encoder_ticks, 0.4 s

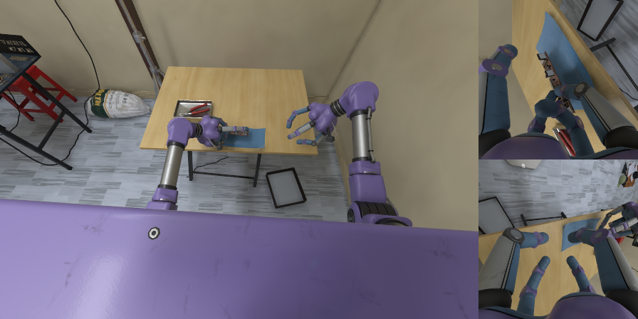R joints 22 14 84 98 -131 11, 594 -208 135, -1 59 -81, 71 58 41, 60, tips 0 -39 179, 40 0 179, 0 40 179, -40 0 179. L joints 4 -1 93 60 -78 14, 631 101 67, 49 -57 -66, -85 -14 -51, 0, tips 0 3 174, 110 0 179, -1 -16 181, 26 0 113. Camera 85 4 791, 48 3 -88, 7 -100 0
2296,2204,3003,3164,556,2173,60,0,-39,179,40,0,179,0,40,179,-40,0,179,2098,2039,3101,2726,1162,2203,0,0,3,174,110,0,179,-1,-16,181,26,0,113

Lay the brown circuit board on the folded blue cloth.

2296,2204,3004,3164,556,2173,60,0,-39,179,39,0,179,0,40,179,-40,0,179,2090,1984,3078,2670,1193,2173,0,0,-6,168,109,0,178,0,-2,174,26,0,113
